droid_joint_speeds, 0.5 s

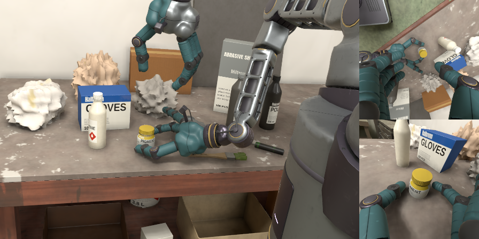R joints 68 74 13 118 137 74 -138, 613 -464 811, 93 -15 -33, -10 -98 16, 83, tips 0 -58 231, 37 163 208, 0 53 234, -37 163 208. L joints -41 55 8 92 -32 41 -115, 558 -371 1108, 14 -15 -98, 99 -8 15, 97, tips 0 64 232, 37 -61 234, 0 -61 234, -37 -61 234. Torso joints 228. Camera 272 740 1450, 17 -90 -40, -97 -23 10

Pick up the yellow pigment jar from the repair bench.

[0.00, 0.00, 0.00, 0.00, 0.00, 0.00, 0.00, 0.63, 0.000, 0.009, 0.000, 0.000, 0.000, 0.000, 0.000, -0.014, 0.000, 0.000, 0.000, 0.000, 0.00, 0.00, 0.00, 0.00, 0.00, 0.00, 0.00, 0.51, 0.000, 0.000, 0.000, 0.000, 0.000, 0.000, 0.000, 0.000, 0.000, 0.000, 0.000, 0.000, 0.000]
